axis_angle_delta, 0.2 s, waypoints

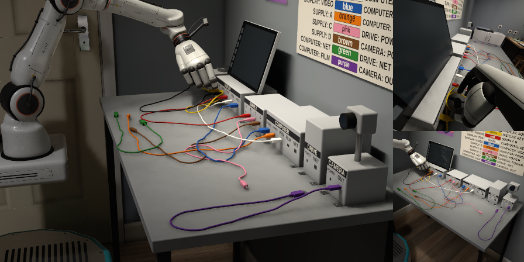R 716 51 857, 42 -1 -91, -5 -100 -1, 5, tips 25 48 155, 25 86 156, 9 62 105, -14 57 94, -30 56 84. Base. Camera 189 -1816 1327, 23 92 -31, 97 -24 -1

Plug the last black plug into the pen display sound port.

position: 0.5 0.0 -1.0; thumb: 0.0 -0.1 0.0; index: -0.1 0.0 0.0; middle: 0.0 0.0 0.0; ring: 0.0 0.0 0.0; little: 0.0 0.0 0.0
base: 0.0 0.0 0.0
